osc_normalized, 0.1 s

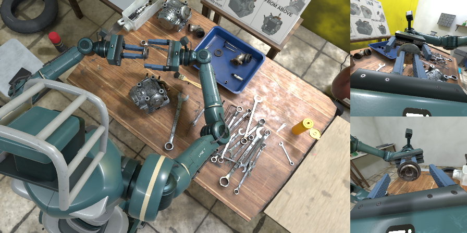R 524 -19 177, -21 98 -1, 98 21 2, 97. L 518 15 175, 21 -98 -1, -98 -21 -1, 21. Base. Camera 18 -276 1098, 30 8 -95, 31 -95 2

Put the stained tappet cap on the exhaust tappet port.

[-0.006, -0.072, 0.018, 0.007, -0.170, -0.011, -0.76, 0.000, 0.000, 0.000, 0.000, 0.000, 0.000, 0.81, 0.000, 0.000, 0.000]
